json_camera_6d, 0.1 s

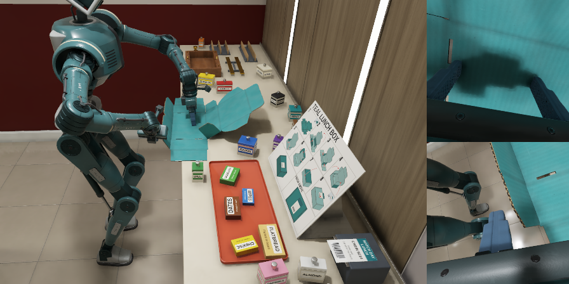R -239 -16 1460, -4 27 96, 100 9 2, 0. L -93 -117 1675, 9 82 56, 5 56 -83, 100. Base. Camera 1678, 2 -83 -56
{"right": {"position": [-0.239, -0.016, 1.460], "rotation": [0.085, -0.959, 0.271, 0.995, 0.094, 0.019], "gripper": 0.000}, "left": {"position": [-0.093, -0.117, 1.675], "rotation": [0.994, -0.104, -0.015, 0.046, 0.559, -0.828], "gripper": 0.100}, "base": [0.000, 0.000, 0.000]}

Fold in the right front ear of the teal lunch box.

{"right": {"position": [-0.209, -0.027, 1.454], "rotation": [0.087, -0.960, 0.264, 0.995, 0.098, 0.029], "gripper": 0.000}, "left": {"position": [-0.095, -0.108, 1.682], "rotation": [0.995, -0.093, -0.027, 0.030, 0.559, -0.829], "gripper": 0.099}, "base": [0.000, 0.000, 0.000]}
